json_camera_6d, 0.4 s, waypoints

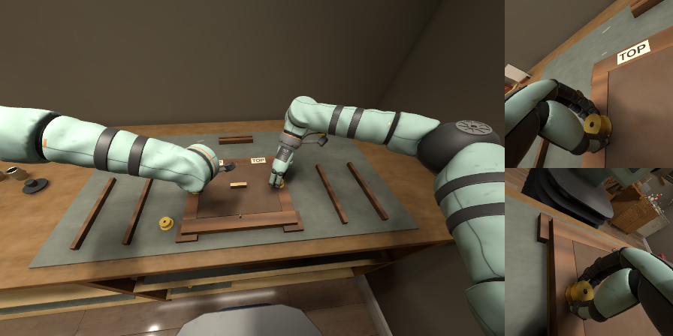R 81 40 518, -2 67 75, -58 60 -55, 23, tips 13 20 105, 20 56 106, 6 56 106. L -167 56 500, -2 67 75, 67 56 -48, 23, tips 13 -19 105, 20 -55 106, 6 -55 106. Base. Camera 464, 2 -67 -75
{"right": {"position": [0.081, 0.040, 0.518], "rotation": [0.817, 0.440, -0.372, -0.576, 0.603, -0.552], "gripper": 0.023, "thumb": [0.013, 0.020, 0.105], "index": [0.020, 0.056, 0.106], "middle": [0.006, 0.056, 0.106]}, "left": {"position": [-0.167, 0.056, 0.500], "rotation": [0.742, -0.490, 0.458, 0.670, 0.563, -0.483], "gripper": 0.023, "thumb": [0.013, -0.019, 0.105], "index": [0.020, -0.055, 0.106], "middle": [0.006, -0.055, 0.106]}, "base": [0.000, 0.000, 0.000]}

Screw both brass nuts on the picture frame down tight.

{"right": {"position": [0.081, 0.041, 0.519], "rotation": [0.374, 0.697, -0.612, -0.927, 0.270, -0.260], "gripper": 0.006, "thumb": [0.013, 0.033, 0.102], "index": [0.020, 0.052, 0.105], "middle": [0.006, 0.052, 0.104]}, "left": {"position": [-0.166, 0.056, 0.500], "rotation": [0.987, -0.110, 0.118, 0.161, 0.736, -0.658], "gripper": 0.007, "thumb": [0.013, -0.031, 0.102], "index": [0.019, -0.050, 0.104], "middle": [0.005, -0.050, 0.104]}, "base": [0.000, 0.000, 0.000]}
